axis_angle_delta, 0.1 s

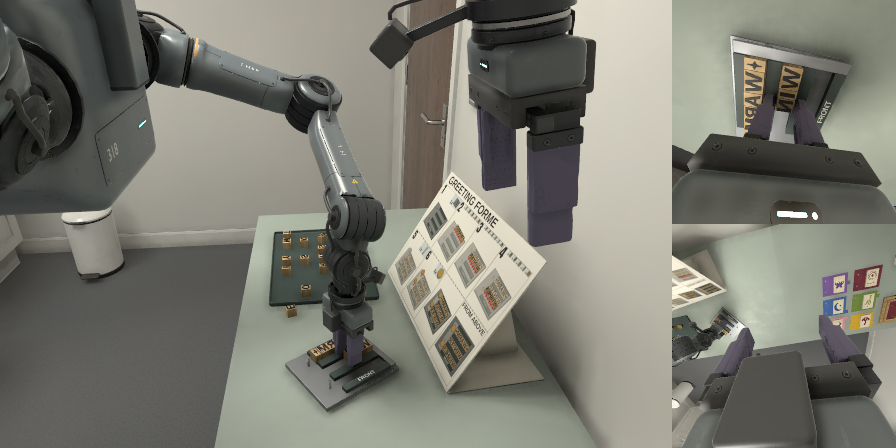R 512 -358 532, 15 -1 -99, -1 -100 1, 94. L 400 41 35, 0 0 -100, 54 -84 0, 31. Base. Camera 348 -714 697, 4 89 -45, 100 -6 -2

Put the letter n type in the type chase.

right position: 0.0 0.0 0.0
left position: 0.0 0.0 0.0; rotation: 0.51 0.82 0.26 0.1; gripper: 3.6
base: 0.0 0.0 0.0
